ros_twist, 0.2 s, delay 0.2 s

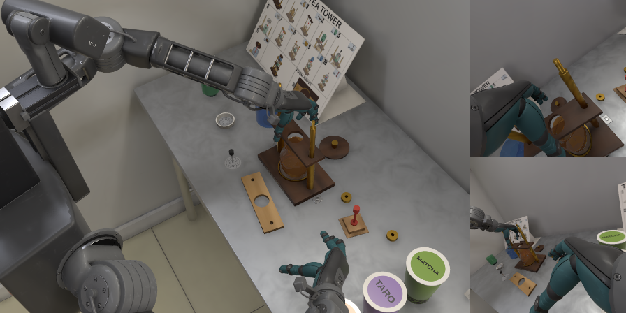R 391 -351 1003, 7 82 -57, 100 -9 0, 96, tips 15 -12 123, 21 106 124, 4 106 125, -13 107 122. L 644 -88 984, 1 1 -100, -97 25 -1, 96, tips 15 10 124, 21 -103 125, 5 -103 125, -13 -74 121. Base. Camera -23 -696 2010, 38 50 -78, 73 -68 -8

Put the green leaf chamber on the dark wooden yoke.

right_twist: {linear: {x: 0.000, y: 0.000, z: 0.000}, angular: {x: 0.00, y: 0.00, z: 0.00}}
right_gripper: {position: 0.096}
right_thumb: {thumb_x: 0.000, thumb_y: 0.000, thumb_z: 0.000}
right_index: {index_x: 0.000, index_y: 0.000, index_z: 0.000}
right_middle: {middle_x: 0.000, middle_y: 0.000, middle_z: 0.000}
right_ring: {ring_x: 0.000, ring_y: 0.000, ring_z: 0.000}
left_twist: {linear: {x: -0.002, y: 0.002, z: 0.010}, angular: {x: 0.00, y: 0.00, z: 0.00}}
left_gripper: {position: 0.096}
left_thumb: {thumb_x: 0.000, thumb_y: -0.023, thumb_z: 0.005}
left_index: {index_x: 0.000, index_y: 0.026, index_z: 0.005}
left_middle: {middle_x: -0.001, middle_y: 0.011, middle_z: 0.003}
left_ring: {ring_x: 0.000, ring_y: 0.005, ring_z: 0.000}
cmd_vel: {linear: {x: 0.000, y: 0.000}, angular: {z: 0.00}}
